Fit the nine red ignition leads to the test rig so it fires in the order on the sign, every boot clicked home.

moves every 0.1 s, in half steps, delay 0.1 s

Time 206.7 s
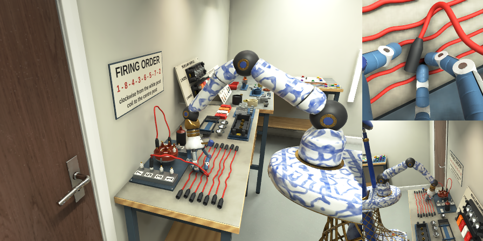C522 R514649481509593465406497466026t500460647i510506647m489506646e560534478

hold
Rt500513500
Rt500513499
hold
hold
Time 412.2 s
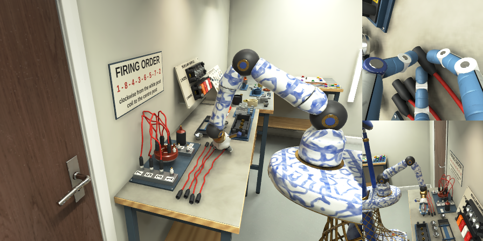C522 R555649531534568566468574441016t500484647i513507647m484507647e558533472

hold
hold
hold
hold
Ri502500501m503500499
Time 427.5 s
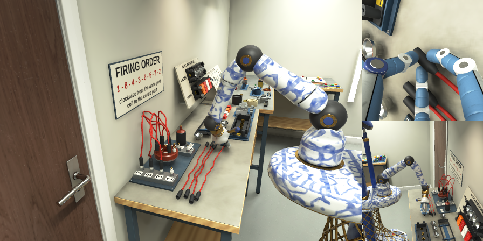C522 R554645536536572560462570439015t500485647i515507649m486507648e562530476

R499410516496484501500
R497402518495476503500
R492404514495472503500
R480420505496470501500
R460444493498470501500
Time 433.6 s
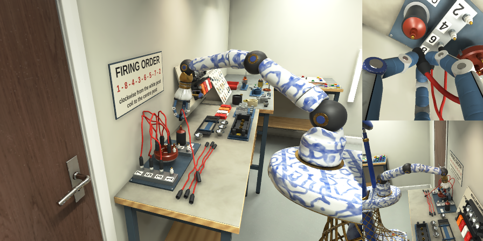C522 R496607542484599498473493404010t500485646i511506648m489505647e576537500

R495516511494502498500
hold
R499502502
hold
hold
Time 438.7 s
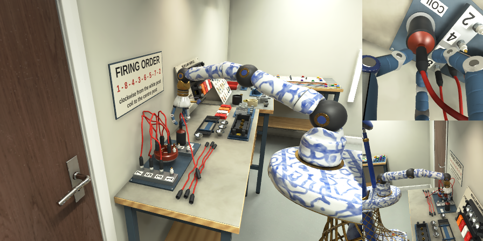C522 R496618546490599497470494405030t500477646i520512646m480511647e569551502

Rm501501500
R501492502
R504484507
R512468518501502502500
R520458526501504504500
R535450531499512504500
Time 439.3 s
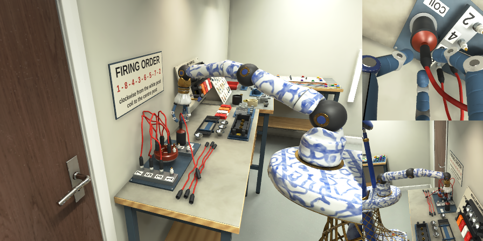C522 R498614548489599498469494405030t500477646i520512647m480512647e570550502

R547454524496522501500
R559466504491534493500
R563478483487544488500
R557490460485550487500
R551498444485554487500
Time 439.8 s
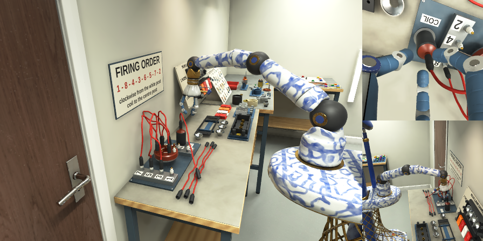C522 R511605549491599494444490418030t500477646i520512647m481512647e579539504

R546504434487556488500e537440481
R539508428487556488500e531446478
R533510428487556486500e522456475
R527512429487554486500
R521514427489554487500
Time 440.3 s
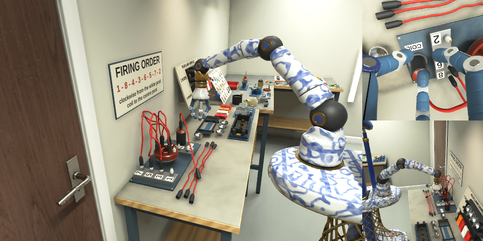C522 R522607532496599486411490456030t500477646i520512647m481512647e588523498

R514516427490556485500
R510518428490556483500
R508518429488556482500
R510518430490554485500
R510518430490554483500
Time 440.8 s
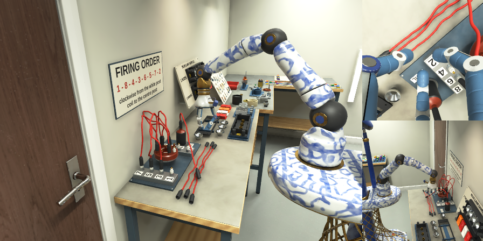C522 R525612513500598479400501505030t500477646i520512647m481512647e588516490

R505520431490556483500
R500520434490556483500
R495522438491554481500
R487524442491552479500
R478526446491554479500
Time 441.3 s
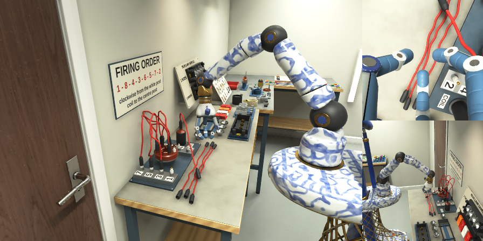C522 R526617496502596471416517551030t500477646i520512647m481512647e585514484

R475526447493554479500
R472528451493552479500
R471530454495546482500
R467534462496536484500
R469532470497526489500
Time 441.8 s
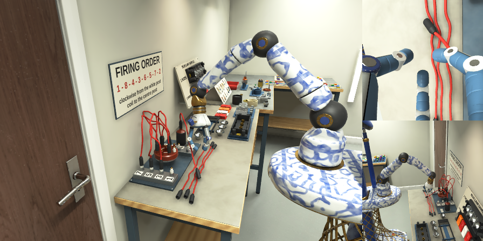C522 R519625483504593464450533580030t500477646i520512647m481512647e576518481

R473528480497514495500
R480520490
R488510497
hold
R500498500500500500500
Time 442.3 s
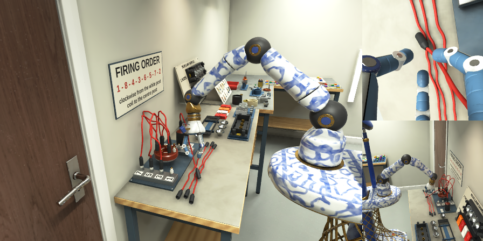C522 R513630479504592462459536584030t500477646i520512647m481512647e570523480

hold
hold
R501510496
R502524492500502500500
R504540487
R505550483499502502500
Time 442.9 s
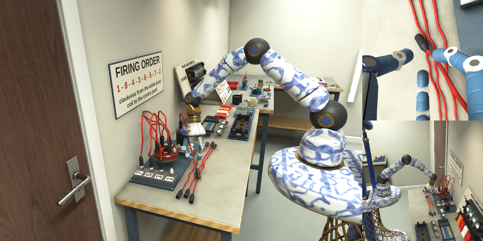C522 R513633478504592462460536584030t500477646i520512647m481512647e569524480

R504552480
R503546482502502501500i499499500
R502534486
R503526488
R502516492
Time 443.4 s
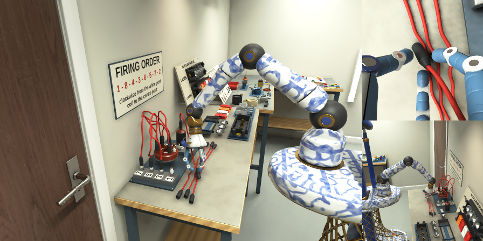C522 R514645474503593462460536585029t500477646i520511646m481512647e566529481

R501510496
R501504498
hold
hold
Rt500505500i496498500m504497500
hold
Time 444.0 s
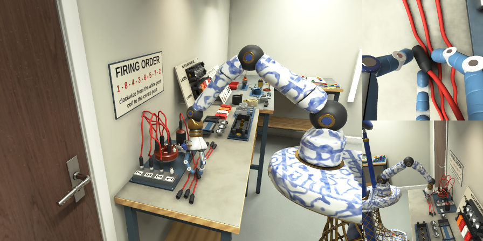C522 R514647473503593462460535585029t500477646i519511646m481512647e565530481

Ri496498500m505497500
Rt500505500i496497500m505497500
Ri496497500m505497500
Rt500505500i496497500m505497500
Rt500501500i499499500m501499500
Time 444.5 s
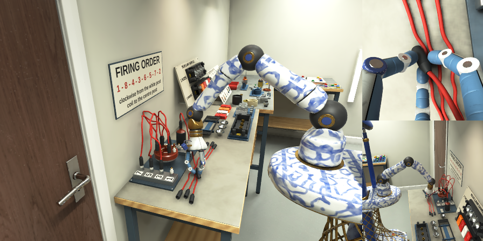C522 R514647473503593462460535585015t500484647i514508647m487508648e565530481

Rt500512494i485491491m515491491
Rt500523486i472484478m528484478
Rt500530479i464479467m536479466
Ri465480469m535481468
Rt500528481m534481469
hold
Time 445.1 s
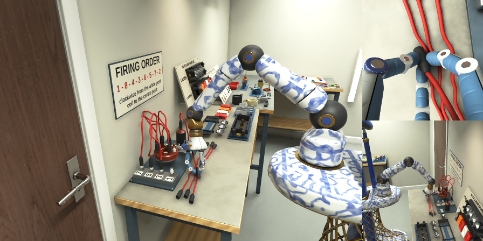C522 R514647473503593462460535585010t500487645i512507645m489506646e565530481

Rt500527482i466480470
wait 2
R500492500
R498482499
R498464501501498502500
R497448503503496503500
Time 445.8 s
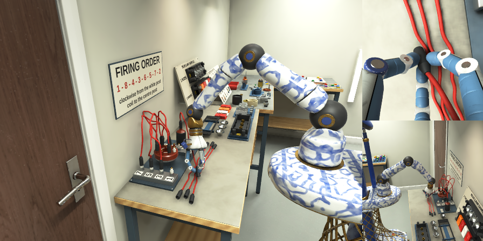C522 R514644473502593463460535585010t500487645i512507645m489506646e565529481

R495440509509492507500
R490438514514488508500
R484440518520482512500
R481446522525480515500m535482470
R480452527529478516500
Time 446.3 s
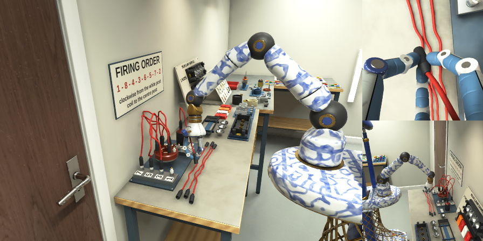C522 R511629477498596474449522583010t500487645i512507645m489506646e571519475

R478456533529478516500
R474460538530478513500
R470464546532478511500
R467468549533480509500
R463474550533480507500
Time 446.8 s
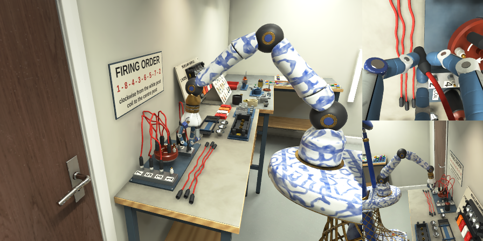C522 R504619487489599499432493573010t500487645i512507645m489506646e575512467

R460480547527482506500
R458488538520484504500
R466496526512486501500
R475502516506490500500
R488502505
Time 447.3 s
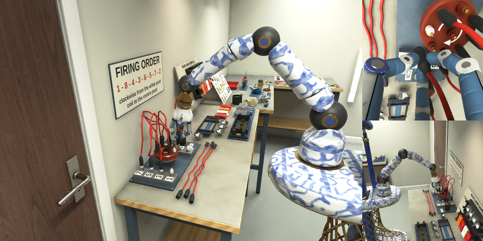C522 R495615497484598515423479560010t500487645i512507645m489506646e571514465

R496500501
hold
hold
R491500504500496500500
R479500507502492501500
R465500507502486499500
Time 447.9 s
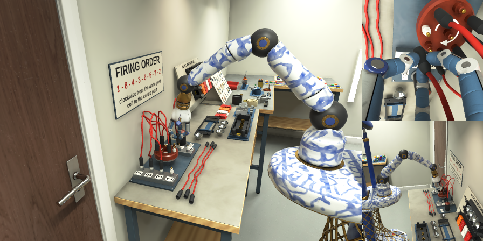C522 R493615498484598515422478559010t500487645i512507645m489506646e570516465

R458500503503478497500
R456500500505472495500m534481469
R457500496505468495500
R462500493505466497500
R469500493505466497500
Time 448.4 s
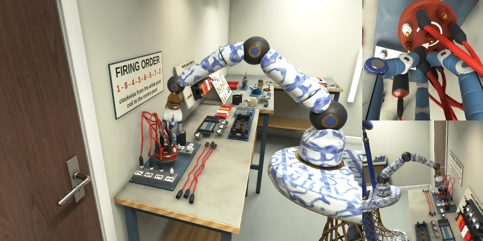C522 R483615498484598515411479541010t500487645i512507645m489506646e564523467

R479498494503474497500
R485496496502482499500
R490498497502490501500
hold
hold
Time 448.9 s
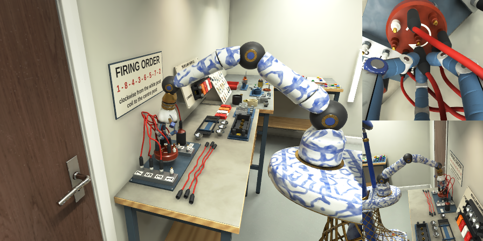C522 R478615497483597515404480521010t500487645i512507645m488505646e561526469

hold
R498508499501500498500e496508507
R499516498
R499522498
R501524498499502498500
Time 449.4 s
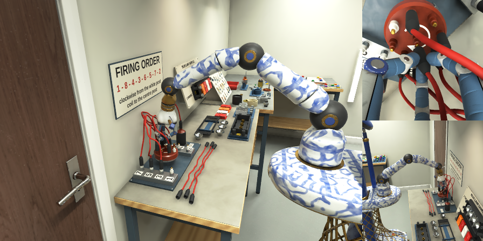C522 R477617497484597516404480520010t500487645i512507645m489505646e561527469

R504524499499502496500
R506520502499500496500
R508518500500500494500
R510516503500502494500
hold
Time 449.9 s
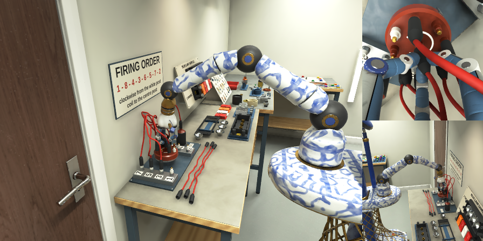C522 R478620497487598516404483520010t500487645i512507645m489506646e559529469

hold
hold
R507520504
R507530506
R509538505
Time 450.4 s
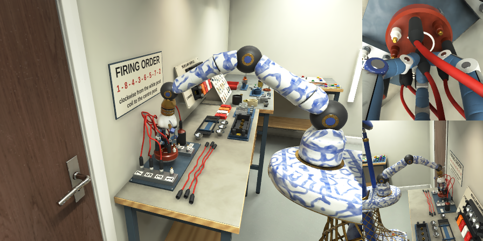C522 R478621497487598516404483521010t500488645i512508645m489506645e559530469

R507542504
R507540504
R507538504
hold
hold
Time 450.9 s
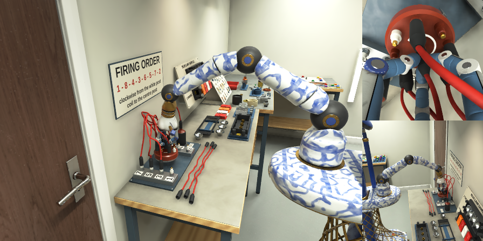C522 R478623497486598517404482521010t500488645i511509644m488506645e558530469

R503520503t500522486i472481478m531483476
R502510501t500519489i475483482m528485480
R500500500t500517490i477485485m525487483
R498492499t500516491i479486486m524488484
R500490500t500516491i480487487m522489485
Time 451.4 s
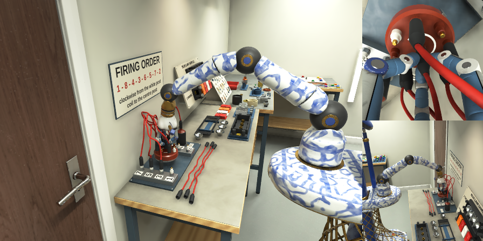C522 R478623497487598516404484521010t500487645i511508645m488505646e558530469

R500492500499500498500t500515492i481488488m522490487
Rm521490487
Rt500515492i482489488m520491487
Rt500514492i482489489m520491487
Rt500509495i488492493m514494492
Rt500499498i499499498m502501497
Rt500492500i507503501m494506500
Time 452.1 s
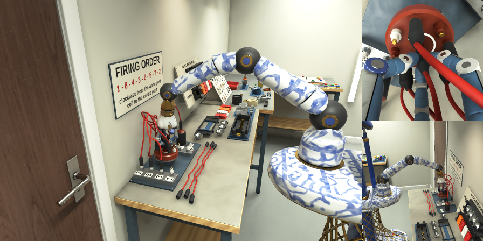C522 R478622497488598516404485521011t500486646i512507645m488505646e558531469

Rt500491500i508504501m492507500
Rt500492501i508504501m492508501
Rt500497501i506504501m492509502
Ri504503501m492509502
Rm492509502
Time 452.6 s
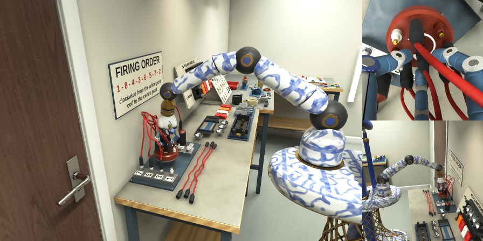C522 R478622497488598516404485521027t500476646i520512646m484507645e558530469

Rm492509502
Ri501500500m492509502
R499492502i500499500
R499484502m493508502
R506474502i499499499m493508502
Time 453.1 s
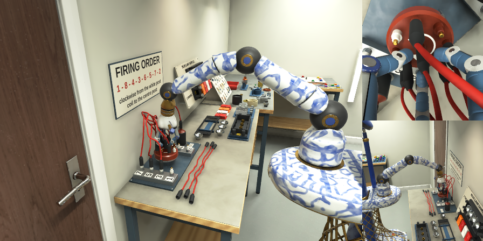C522 R478622496488598516404485522031t500477647i522513647m481511646e559530469

R512466501498504499500m494507502
R522466502498512501500i499499500m495504502
R530472504495520505500i499499500
R538480507492526506500m498499501
R542486506492528506500i499499500m499497500
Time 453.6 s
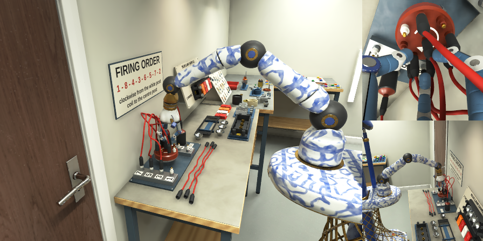C522 R482615497487598515406483529035t500477647i520512647m477518648e563524469

R548492501492526506500m502495499
R555494497495520505500m505495498
R560494494497514503500
R559494490
R548496491
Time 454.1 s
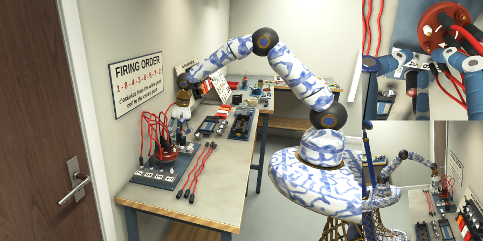C522 R495613497484598512414480547031t500477647i519511647m479513647e573514468

R533498495i500501500m501499500
R518498497
hold
hold
hold
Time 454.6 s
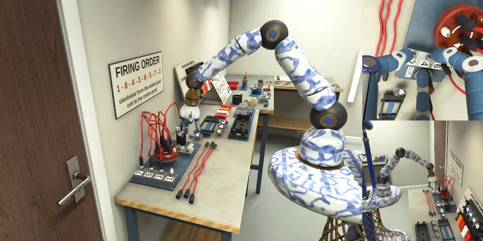C522 R503612496484598512415480548030t500477647i519512647m480512647e578509466

R503502503501496496500
R511504505504488493500
R520508510509478490500
R527510514515470485500
R534512518518462482500
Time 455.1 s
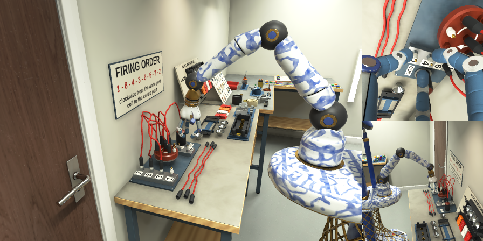C522 R505613497488598514410483540030t500477647i519512647m480512647e578510466

R540514522519456476500
R543516525520452474500
R541518524518452472500
R538520526516452471500
R537520525517452469500
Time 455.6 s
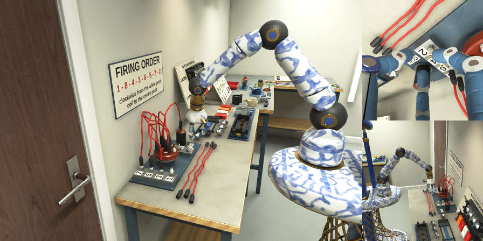C522 R515617503499596528400499501030t500477647i519512647m480512647e577510465

R534522526515454469500
R532524526514454466500
R532526528512456464500
R529526529512456464500
R529528529510458463500
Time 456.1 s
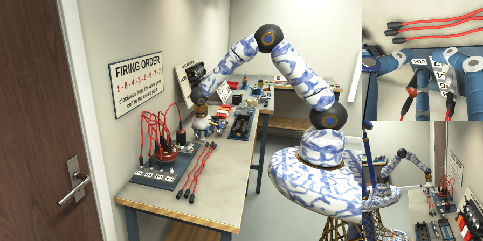C522 R524623510512590542412529463030t500477647i519512647m480512647e573513465

R531532532509458461500
R534536533508458459500
R536538535507460460500e475532516
R534536533506466464500e477530514
R529532529504472470500
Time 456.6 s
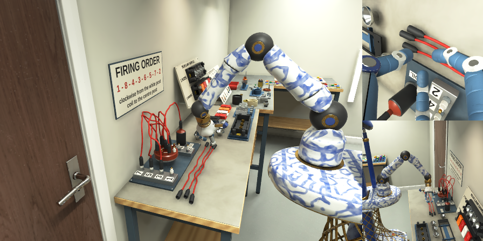C522 R532631519523580556447558439030t500477647i519512647m480512647e566520467

R521524521502480478500
R515516515502486484500
R508506509
R503502503501498498500
hold
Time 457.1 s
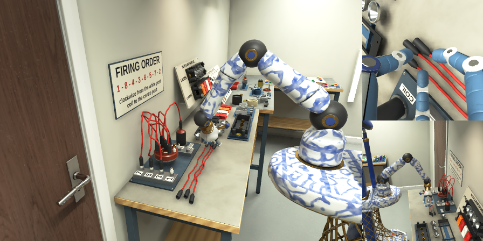C522 R538637524528573562470568433030t500477647i519512647m480512647e563525469

hold
R505510512495498503500
R511520526490498506500
R516528538488496507500
R516530540488496507500
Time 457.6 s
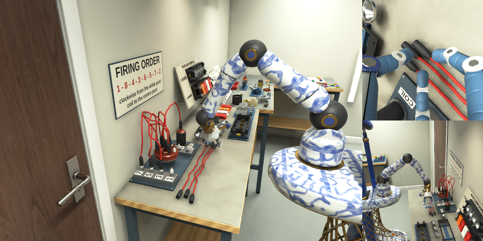C522 R539639528526577559469564430030t500477647i519512647m480512647e564525471

R515528535488496507500
R514526531488496507500
R509522519
R504518507
R502508499
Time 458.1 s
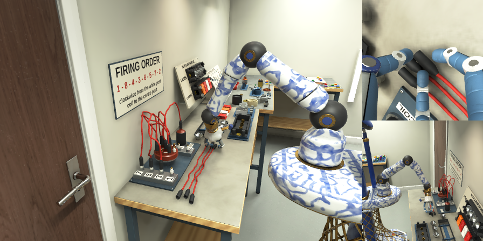C522 R542647535520583553469556424030t500477647i519512647m480511647e566527480

R505502497
R514500496
R519500493m501502500
R509500496505500497500
R496502501509500496500
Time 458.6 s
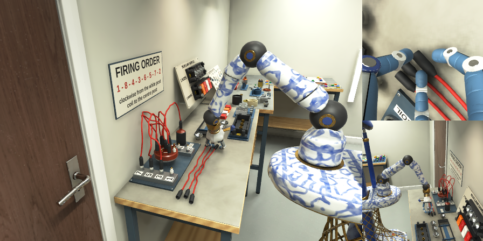C522 R545647534520582553468557424030t500477647i519512647m479510646e566526479

R492506500512500495500m502502500
R496508499514500494500
R498510499514500494500m501503501
R498512499510500494500
R500508500505498497500
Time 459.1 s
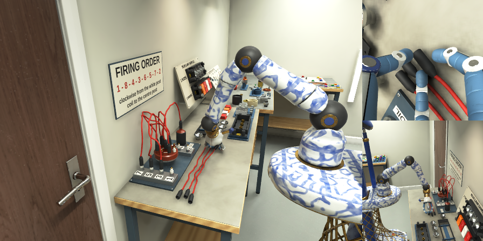C522 R543649534524575561471566431030t500477647i519512647m480511647e561530475

hold
hold
hold
Rt500508500i490494500m510495500
hold
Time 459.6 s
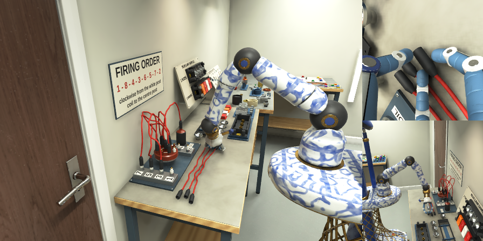C522 R543649534524574563472567431029t500477647i519511646m481511647e559532473

Rm509495499
Ri494498499
Rm506499498
R500500500i494500499
hold
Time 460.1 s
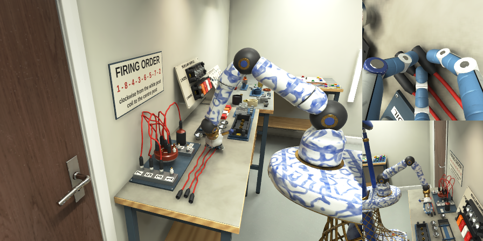C522 R543649534524574563472567431015t500485647i515506648m485507648e559532474

hold
hold
R499494502
R501484502
R503464505
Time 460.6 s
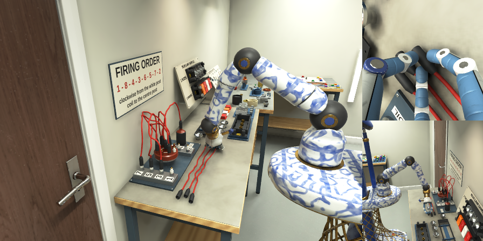C522 R543649534524574563472567431015t500485647i515507649m485507648e560532474

R504444509500496500500
R506422514500490500500
R508406517498484501500
R504398516498478501500
R497404512498474501500
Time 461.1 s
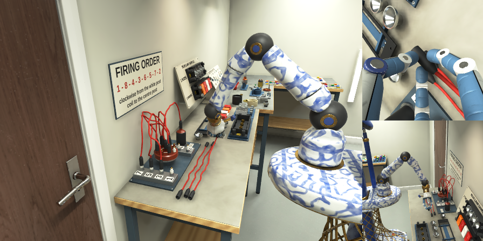C522 R544630537518575564478566428015t500485647i515507649m486507648e569519472

R480426498500472500500
R461452485500472500500
R435482467502472501500
R418504454502472501500
R409516447504472499500
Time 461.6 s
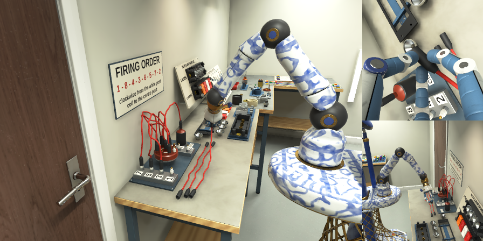C522 R534617533501575566496566425015t500485647i514507649m486507648e579509467

R408520445504472499500
R410524445504472499500
R413526448506472502500e462530489
R427532458506476502500
R445536468504482501500
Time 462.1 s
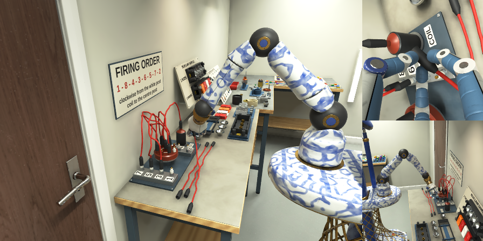C522 R510623520485572568514570430015t500485647i514507649m486507648e570515463

R468534481502488501500
R484528489
R497516497
hold
hold
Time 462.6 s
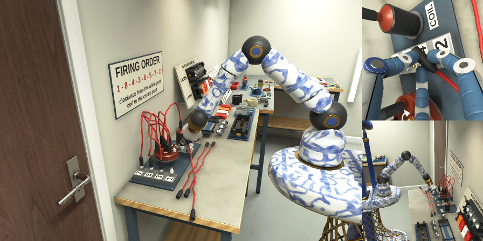C522 R504630516480571568519571432015t500485647i514507649m486507648e563521462

hold
R500508500508500502500
R502516499517500505500
R501522496527500506500
R501520496531500507500
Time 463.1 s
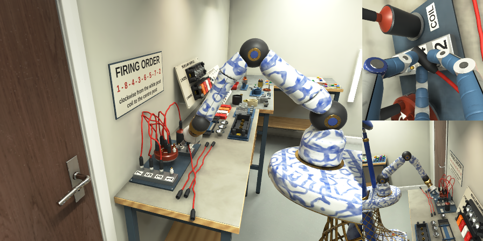C522 R504631516479565573517576438015t500485647i514507649m486507648e561523460

R502520494531500509500
R503520497529500508500
R501514496517498505500
hold
Rt500505498i496499499m504500499
